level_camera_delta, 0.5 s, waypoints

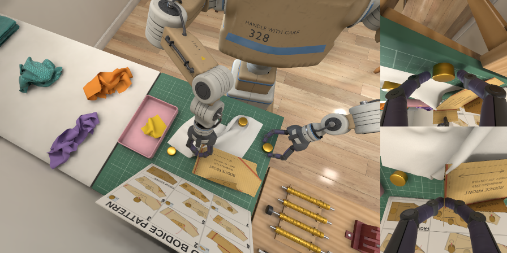R -15 641 129, -12 94 -32, 93 0 -37, 0, tips 0 -5 145, 0 7 146. L 262 723 167, -61 79 -11, 17 0 -99, 43, tips 0 30 146, 0 -30 146. Base. Camera 1522, -7 94 34, 100 7 0

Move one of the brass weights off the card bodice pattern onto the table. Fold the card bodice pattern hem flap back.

R500500500500500500500t500521488i500473484 L502491500500499500515t500508500i500493500
